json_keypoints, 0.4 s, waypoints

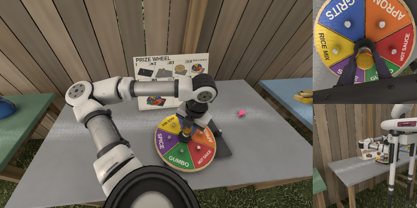R 494 -160 114, 0 0 -100, -68 -73 0, 36. Base. Camera 249 -7 549, 68 -6 -73, -9 -100 0
{"arm": {"points": [493.9, -159.6, 234.2, 513.3, -139.0, 114.3, 474.7, -180.1, 114.2]}, "base": [0.0, 0.0, 0.000]}

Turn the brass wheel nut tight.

{"arm": {"points": [493.5, -159.4, 235.0, 526.6, -152.5, 115.0, 460.6, -166.3, 115.0]}, "base": [0.0, 0.3, 0.000]}
